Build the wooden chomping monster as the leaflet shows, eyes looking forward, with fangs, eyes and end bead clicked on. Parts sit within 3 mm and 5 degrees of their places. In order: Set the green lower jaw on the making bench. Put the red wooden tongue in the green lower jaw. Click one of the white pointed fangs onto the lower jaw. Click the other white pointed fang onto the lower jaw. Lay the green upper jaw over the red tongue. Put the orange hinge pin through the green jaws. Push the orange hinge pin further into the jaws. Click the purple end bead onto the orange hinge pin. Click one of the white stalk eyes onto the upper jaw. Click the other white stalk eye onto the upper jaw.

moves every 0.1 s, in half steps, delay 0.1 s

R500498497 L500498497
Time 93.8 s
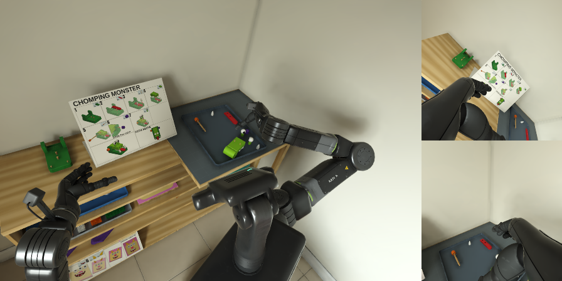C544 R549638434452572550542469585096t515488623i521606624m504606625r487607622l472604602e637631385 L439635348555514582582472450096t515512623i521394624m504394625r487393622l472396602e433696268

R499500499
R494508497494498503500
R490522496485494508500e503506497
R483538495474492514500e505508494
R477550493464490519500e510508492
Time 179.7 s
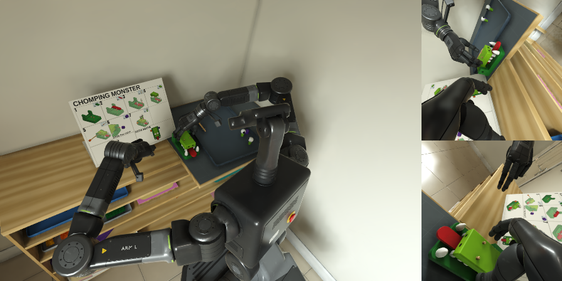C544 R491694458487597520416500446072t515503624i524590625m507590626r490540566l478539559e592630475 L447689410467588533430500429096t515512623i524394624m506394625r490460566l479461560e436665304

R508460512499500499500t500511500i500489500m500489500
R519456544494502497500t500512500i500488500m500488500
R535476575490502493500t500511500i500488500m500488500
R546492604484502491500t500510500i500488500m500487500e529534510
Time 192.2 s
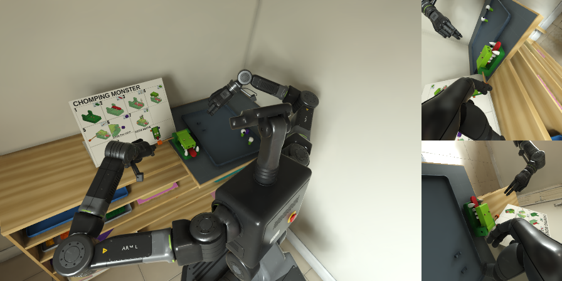C544 R523673486468590530438504422034t515522625i523572625m507572625r490540566l479539559e624642473 L448689410467588533430500429096t515512623i524394624m506394625r490460566l479461560e437665304

R505500537
R502498513
R501498499501500501500
hold
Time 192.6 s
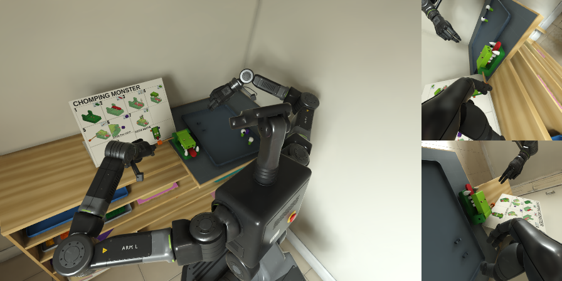C544 R524674496467589532430500429034t515522625i523572625m507572625r490540566l479539559e626643472 L448689410467588533430500429096t515512623i524394624m506394625r490460566l479461560e437665304

hold
B499503500
B495513500
R498496496 B490528500
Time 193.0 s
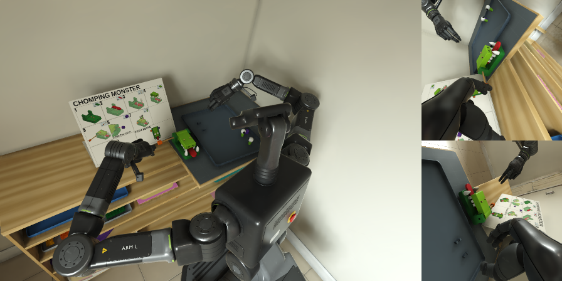C544 R524675496466588533429499429034t515522625i523572625m507572625r490540566l479539559e626644472 L448689409467588533430500429096t515512623i524394624m506394625r490460566l479461560e436665304

B485542500
B481551500
B479557500
B479557500
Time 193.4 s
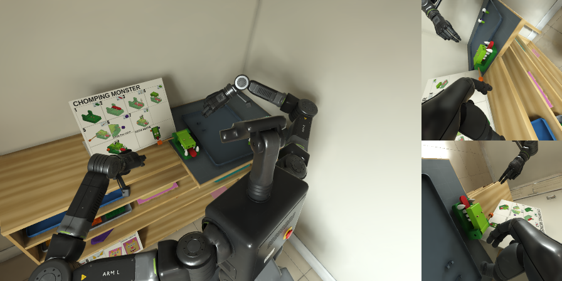C544 R516674477467588533430500429034t515522625i523572625m507572625r490540566l479539559e619643458 L439689391467588533430500429096t515512623i524394624m506394625r490460566l479461560e430665289

B480553500
B483545500
B488533500
B494519500
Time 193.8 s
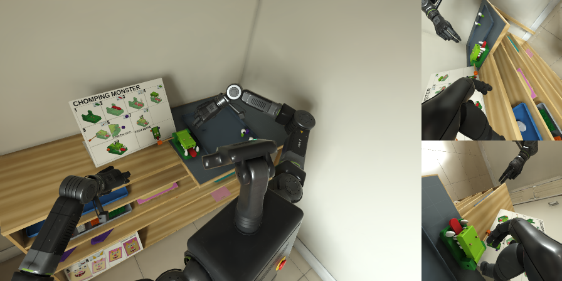C544 R506674457467588533429500429034t515522625i523572625m507572625r490540566l479539559e609644436 L430689371467588533429501429096t515512623i524394624m506394625r490460566l479461560e420665268

hold
hold
hold
hold
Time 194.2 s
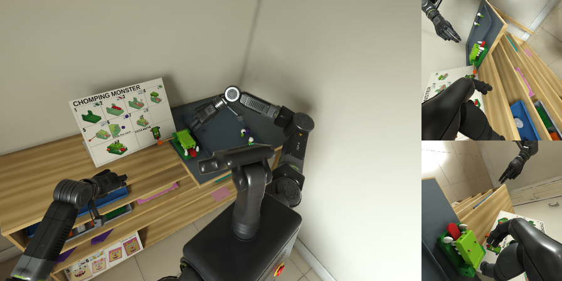C544 R505675455467588533429500429034t515522625i523572625m507572625r490540566l479539559e607644432 L429689369467588533429500429096t515512623i524394624m506394625r490460566l479461560e418665264

hold
hold
hold
hold
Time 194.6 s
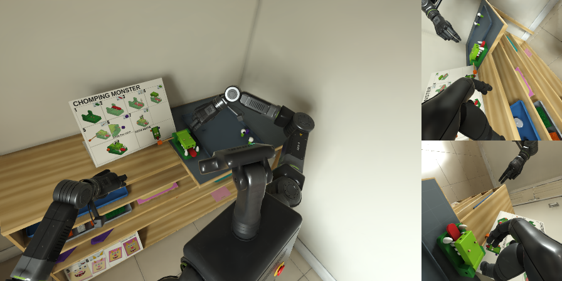C544 R505674455467588533430500429034t515522625i523572625m507572625r490540566l479539559e607643432 L429689369467588533430500429096t515512623i524394624m506394625r490460566l479461560e418665264

L510502522497488492500t500498501i500503501m500503500
L518508549494474483500t500492501i500508501m500509500
L531514582492458471500t500489501i500511501m500513500
L538520604491446465500t500488500i500512500m500512500
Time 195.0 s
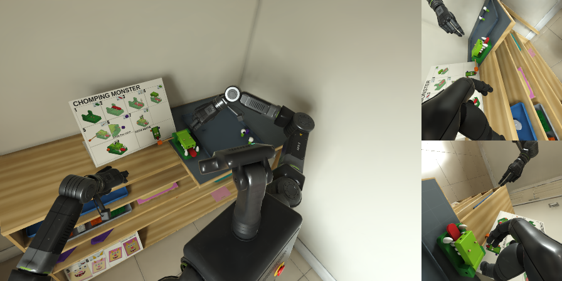C544 R505674455467588533429500429034t515522625i523572625m507572625r490540566l479539559e607643432 L430690373469591529435502424096t515509624i523398625m506397625r490460566l479461560e417665269

L542522617494438459500t500488500i500511500m500512500
L543524623498434455500t500487500i500511500m500512500
L544524624502432453500t500486500i500511500m500512500
L544526621506432454500t500487500i500511500m500512500e533528606
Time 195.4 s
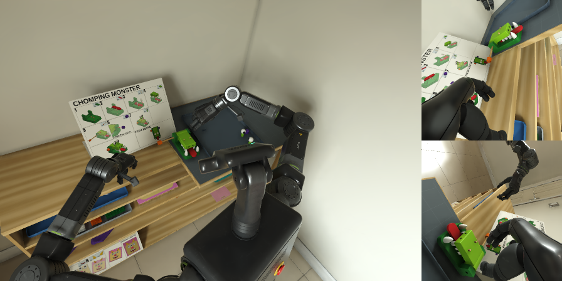C544 R505675455467588533429500429034t515522625i523572625m507572625r490540566l479539559e607643432 L438695394486598516470511405065t515494624i523413626m506414625r490460566l479461560e418668290

L544528621512432454500t500489500i500512500m500511500e542534600
L543528620516432455500t500498500i500501500m500502500l500500499
L544528618521432457500t501489498i500506499m500505499r500499498l500499498
L545528614525434461500t500499500i500503500m500502500r499500500l500499500
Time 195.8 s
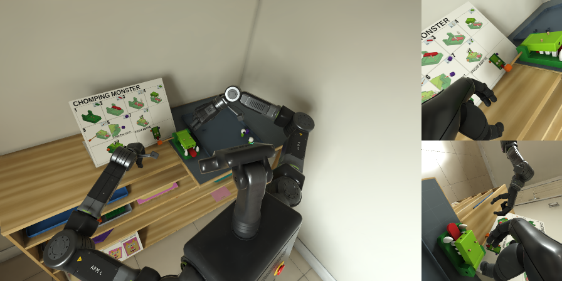C544 R505674455467588533429500429034t515522625i523572625m507572625r490540566l479539559e607643432 L447701420511597521523518404040t515481624i523425626m506426625r490460566l479461559e425674310

L541526597524442468500t500497500i500504500m500503500
L535520578522454476500t500488497i499508498m500508498r500500499l500500499
L528510552516470485500t500497500i500502500m500502500r500500501l500501500
L527504536510484492500t499503501i500498500m500498501
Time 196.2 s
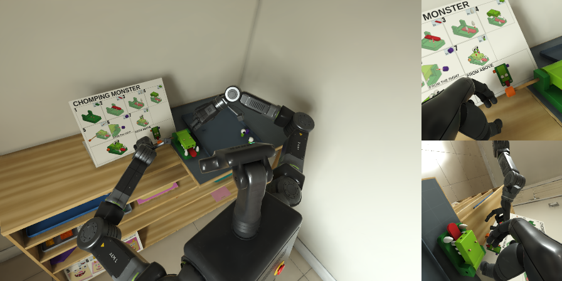C544 R505675455467588533429500429034t515522625i523572625m507572625r490540566l479539559e607643432 L455705439519590540558522422023t516471623i523433624m506432624r490460565l478460559e437684324

L527498521
L529496516t500505501e520494523
L530496514e518492522
L532496515e520492523
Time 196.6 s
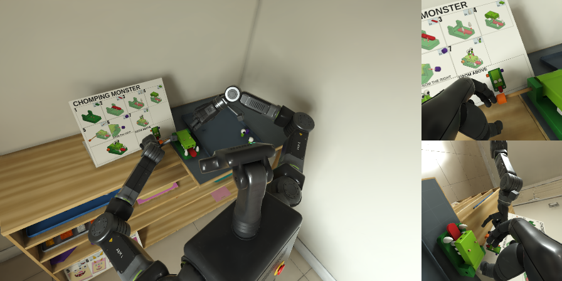C544 R505674455466588533430500429034t515522625i523572625m507572625r490540566l479539559e607643432 L460706444519588543562523425033t515477624i523429625m506428625r490460566l478461559e443686330

L531496517
L529494516
L530494514
L530494514e518486522
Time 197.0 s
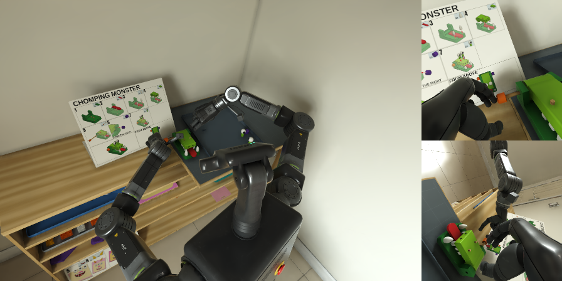C544 R505675455467588533429500429034t515522625i523572625m507572625r490540566l479539559e607643432 L466705448519588543562523425034t515477624i523429625m506428625r490460566l478461559e447685334

L526496513e511480521
L520496510e506476517
L517498508e506482514
L516496506e508482512
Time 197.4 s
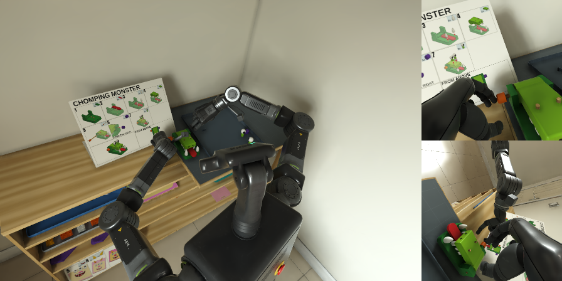C544 R505675455467588533429500429034t515522625i523572625m507572625r490540566l479539559e607643432 L471705451519588543562523425034t515477624i523429625m506428625r490460566l478461559e449682337

Le505488510
hold
hold
hold
hold
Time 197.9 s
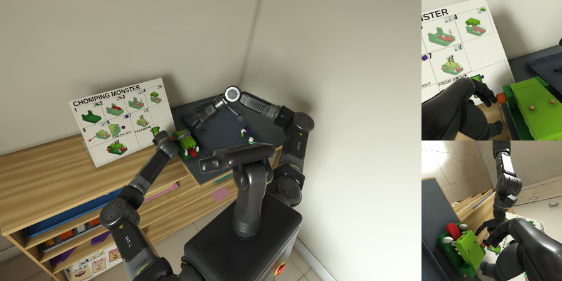C544 R505674455466588533430500429034t515522625i523572625m507572625r490540566l479539559e607643432 L472705452519588543562523425034t515477624i523429625m506428625r490460566l478461559e449680339

hold
L498496496
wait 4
Rt500496500i500505501m499496498
Rt500486501i498516502m498483487
Rt500474501i496525501m499476471
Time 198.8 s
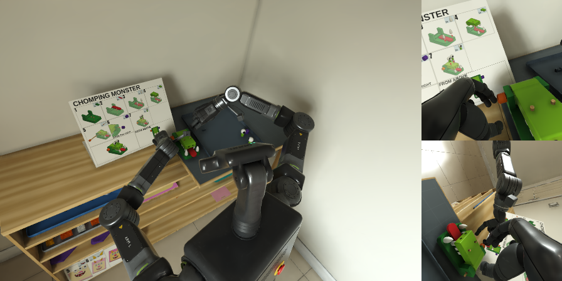C544 R505675455466588533429500429035t515522625i523573626m506571625r490540566l479539559e607643432 L472705452519588543562523425034t515477624i523429625m506428625r490460566l478461559e449680338

Rt500471498i493526497m501478456
Rt500479497i494518496m501488468
Ri496508497m501496483
Rm500499494
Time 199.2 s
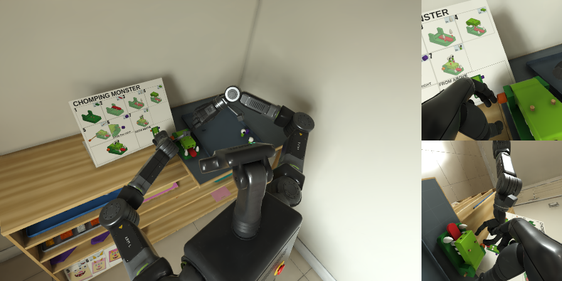C544 R505675455466588533429500429066t515492624i517601625m506543582r490540566l479539559e607643432 L472705452519588543562523425034t515477624i523429625m506428625r490460566l478461559e449680338

Rm500501495
hold
hold
R504498498500502500500t500503501i500497501
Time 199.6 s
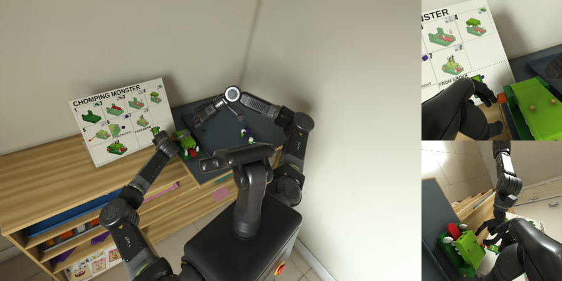C544 R505675455466588533429500429072t515488623i515606624m506544574r490540566l479539559e607643432 L472705452519588543562523425034t515477624i523429625m506428625r490460566l478461559e449680338

R519502506501512501500t500511502i500488502
R542508516506526503500t500516501i500483501
R569516531507546504500i500486500
R593520541510558504500t500509500i500489500
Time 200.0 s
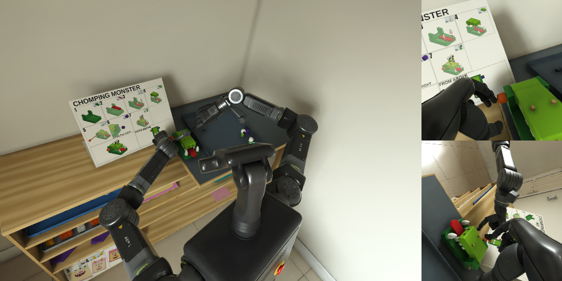C544 R510676458469587538422500437051t515501625i515591625m506544574r490540566l479539559e611645430 L472705452519588543562523425034t515477624i523429625m506428625r490460566l478461559e449680338

R603524547512568505500t500510500i500488500
R606526550513570504500t500514500i500487500
R607528552513572504500i500489500
R609528553513572501500t500510500i500495500
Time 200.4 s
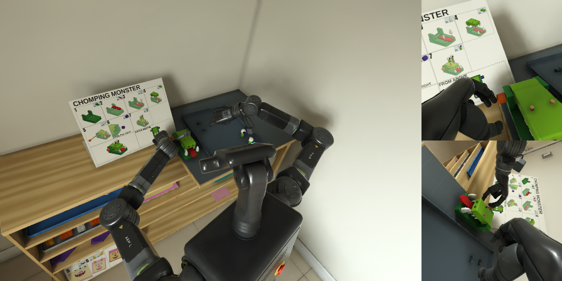C544 R527680467484584552404500470034t515512625i515578625m506544574r490540566l479539559e627652421 L472705452519588543562523425034t515477624i523429625m506428625r490460566l478461559e449680338

R607528554514572499500t500499500
R606526556515572498500t500503499i500493499m500500499r500500499l500500499
R606526556514572497500t500502500i500499500m500500501r500500501l501500500
R606528556513572495500t500504500i500498500m501500500r499500500e513512485
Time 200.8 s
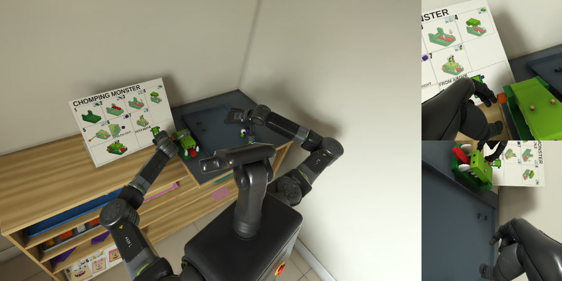C544 R551686480514578560403500523023t515519624i515570625m506544573r490540565l479539559e636657413 L472705452519588543562523425034t515477624i523429625m506428625r490460566l478461559e449680338

R594530551511562494500t500501500i500503500m500500501r500500501l500500501e505510494
R577534543510550495500
R551534533507532495500
R531538520
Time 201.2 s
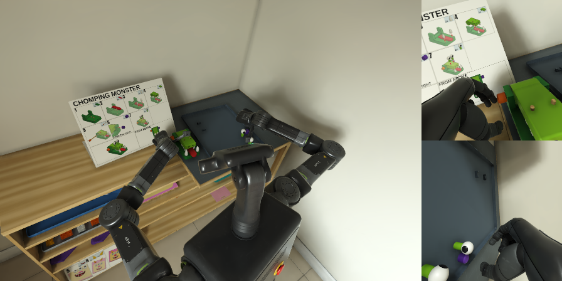C544 R568692489536574556416500555022t515521624i516572625m506543574r490540566l479539560e638658411 L472705452519588543562523425034t515477624i523429625m506428625r490460566l478461559e449680339

R512526508501504499500
hold
hold
hold
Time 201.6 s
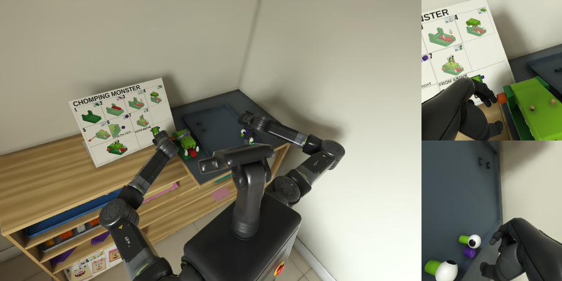C544 R572697492541573554421500561022t515521624i516573625m506543574r490540567l478539560e638658411 L472705452519588543562523425034t515477624i523429625m506428625r490460566l478461559e448680339

hold
hold
R496496496
hold
hold
R500496497
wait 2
R506518503500502500500
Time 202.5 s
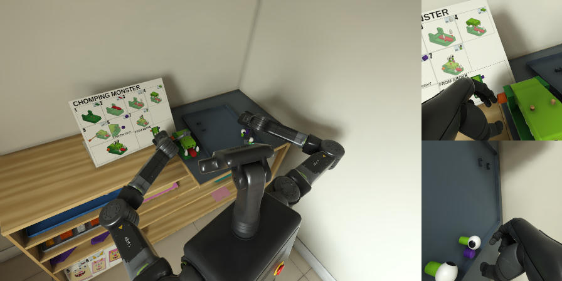C544 R571697491541573554421500561022t515521624i516573625m506543574r490540567l478539560e638658411 L472705452519588543562523425034t515477624i523429625m506428625r490460566l478461559e448680339

R513540509
R516556512
R513550512 L500498497
R509540508
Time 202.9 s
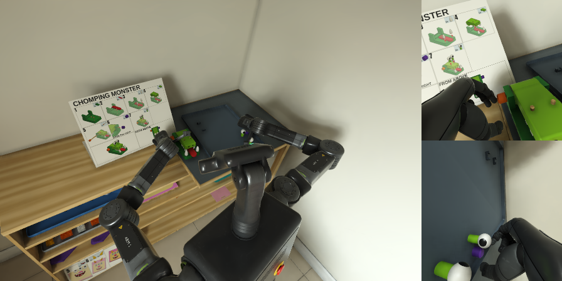C544 R573705494542573554421500561022t515521624i516573625m506543574r490540567l478539560e638658411 L472705452519588543562523425034t515477624i523429625m506428625r490460566l478461559e449680339

R506526505
R504512501
hold
R500498497
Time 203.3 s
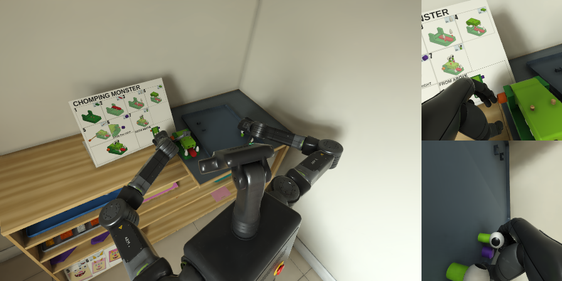C544 R574710495542573554421500561022t515521624i516573625m506543574r490540567l478539560e638658411 L472705451519588543562523425034t515477624i523429625m506428625r490460566l478461559e448680339

hold
hold
Rt500505500i500497500
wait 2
Rt500504500i500497500
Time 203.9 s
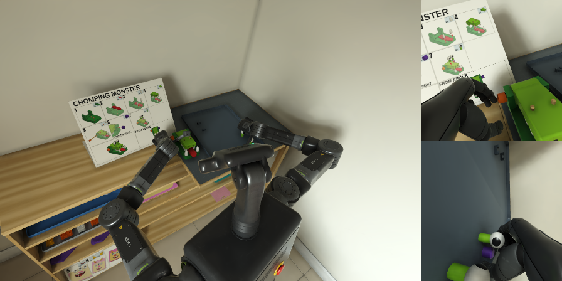C544 R574710495542573554421500561019t515523624i516571625m506543574r490540567l478539560e638658411 L472705451519588543562523425034t515477624i523429625m506428625r490460566l478461559e448680339

Ri499497500
Rt499503500
Rt500503500i500497500
Rt500504500i500496500
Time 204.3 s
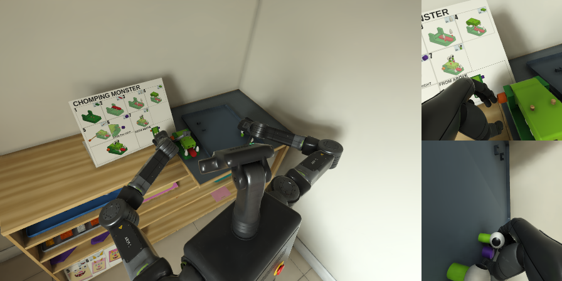C544 R574710495542573554421500561013t515528624i515568625m506543574r490540567l478539560e638658411 L472705451519588543562523425034t515477624i523429625m506428625r490460566l478461559e448680339

hold
Rt500503500i500496500
Rt500500499i500499500
Rt500504499i500496499m500500499r500500498l500500499
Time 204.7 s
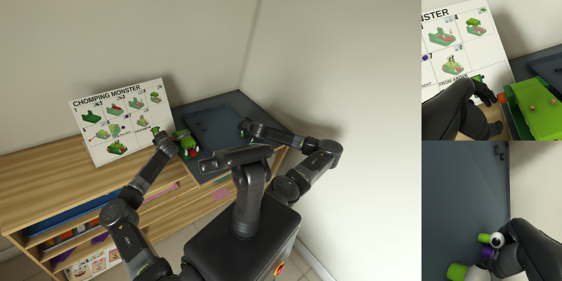C544 R574710495542573554421500561008t515531624i515565625m506543574r490540567l478539560e638658411 L472705451519588543562523425034t515477624i523429625m506428625r490460566l478461559e448680339

Rt501508498i501493498m500500497r500500497l501500497
hold
Ri501493498m500500497r500500497l501501497
Rt500507498i501492498m500500497r500500497l501500498
Rm500500497r500500497l500500498
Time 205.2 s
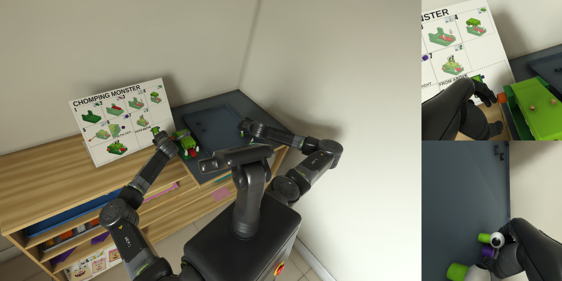C544 R574710495542573554421500561007t515532624i515564625m506544571r490540563l479540557e638658411 L472705451519588543562523425034t515477624i523429625m506428625r490460566l478461559e448680339

Rm500500497r500500497l500500498
hold
R500492497i501493498m500500497r500501497l500501498
R497474497
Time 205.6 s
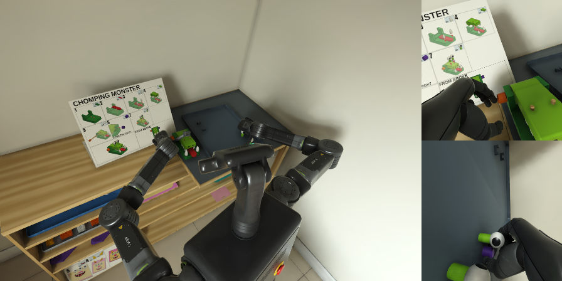C544 R574710495542573554421500561007t515532624i515564625m506544568r490540560l479540554e638658411 L472705451519588543562523425034t515477624i523429625m506428625r490460566l478461559e448680339

R493450496497500503500m500500497r500501498l500501498
R474430493489502512500
R454418491478504524500t501507498m500501498r499501499l500501498
R426418489466506537500
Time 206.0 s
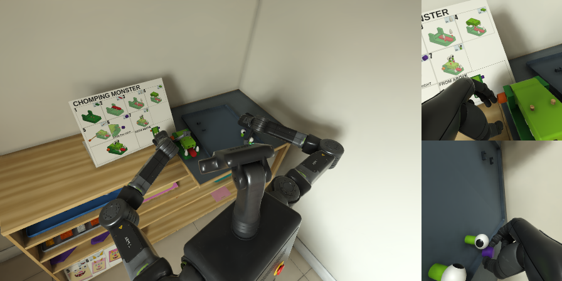C544 R573703494540576552421499562007t515532624i516564625m506544564r490541557l478541552e638658411 L472705451519588543562523425034t515477624i523429625m506428625r490460566l478461559e448680339

R407422486458508546500
R392436483452508553500m500501499r500501499
R389454480449508559500
R386474480451508563500
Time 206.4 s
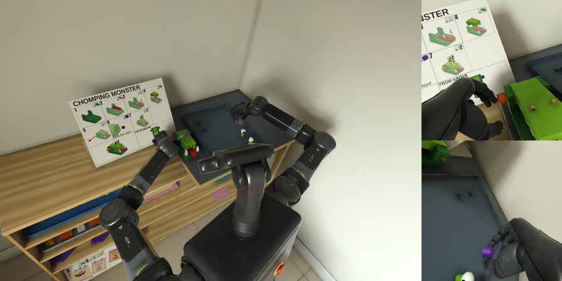C544 R553689491514596524426494567007t515532624i516564625m506545563r490542556l478542551e630655419 L472705451519588543562523425034t515477624i523429625m506428625r490460566l478461559e448680339

R389490480452510565500
R389506480455510564500e469494526
R389520480455510564500
R389538480458508564500
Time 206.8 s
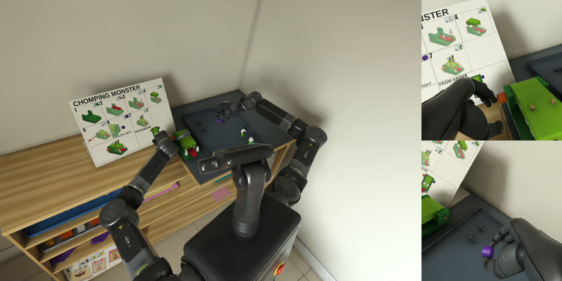C544 R533688486479598496433488573008t515532624i516564625m506545563r490542556l478542551e622653425 L472705451519588543562523425034t515477624i523429625m506428625r490460566l478461559e448680339

R396554478461508564500
R408562479469508555500
R423558481477508544500
R439546477486506528500
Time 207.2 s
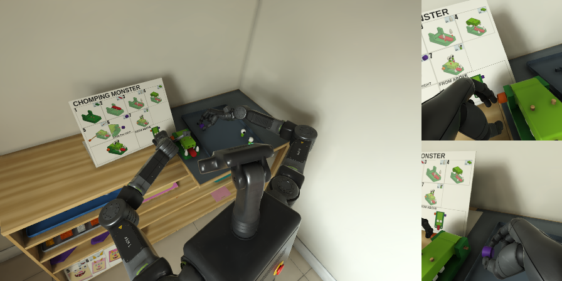C544 R511696482443578474442484580008t515532624i516564625m506545563r490542556l478542551e616656429 L472705451519588543562523425034t515477624i523429625m506428625r490460566l478461559e448680339

R456532477
R475516483499502504500
R490506491
hold
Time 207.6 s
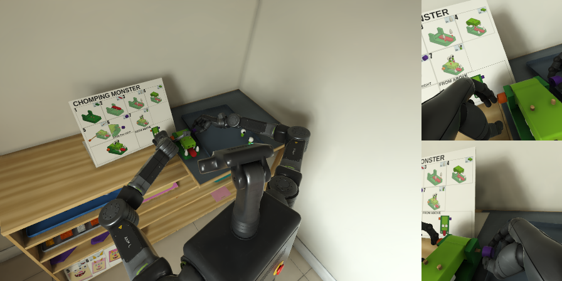C544 R502703478433568471446483582008t515532624i516564625m506545563r490542556l478542551e612660431 L472705451519588543562523425034t515477624i523429625m506428625r490460566l478461559e448680339

hold
R495496493500500503500
R491496492
R487498488
R485498487499500501500
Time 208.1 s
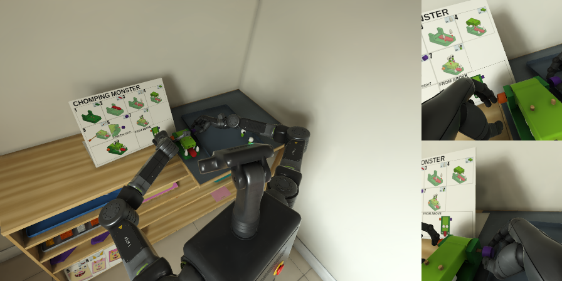C544 R501703478432567471447482583008t515532624i516564625m506545563r490542556l478542551e611661431 L472705451519588543562523425034t515477624i523429625m506428625r490460566l478461559e448680339

R487496488
R490496491
hold
hold
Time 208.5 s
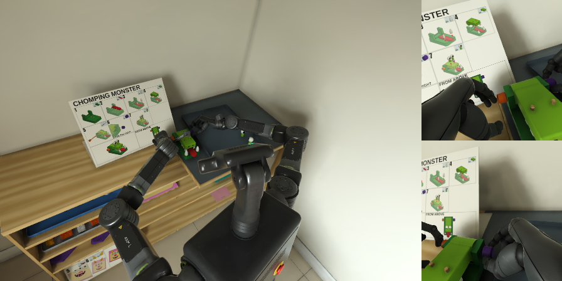C544 R498703476431566470447482583008t515532624i516564625m506545563r490542556l478542551e610660431 L472705451519588543562523425034t515477624i523429625m506428625r490460566l478461559e448680339

hold
Rt501506499i500495499
Rt500502500i500498500
Rt500499500i500501500
